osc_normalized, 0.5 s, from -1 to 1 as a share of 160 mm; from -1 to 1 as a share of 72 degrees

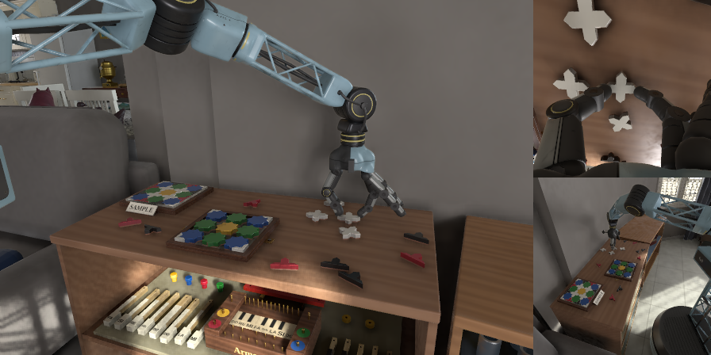R 623 -662 35, 0 0 -100, -22 -98 0, 35, tips 0 -29 176, 30 125 157, 0 29 178, -30 125 157. Base. Camera -278 -477 422, 95 4 -31, 3 -100 -4

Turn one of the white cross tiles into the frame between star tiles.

[-0.005, 0.011, 0.069, 0.000, 0.000, 0.000, 0.74, 0.000, 0.034, -0.017, 0.000, -0.052, 0.045, 0.000, -0.097, -0.023, 0.000, -0.056, 0.047, 0.000, 0.000, 0.000]
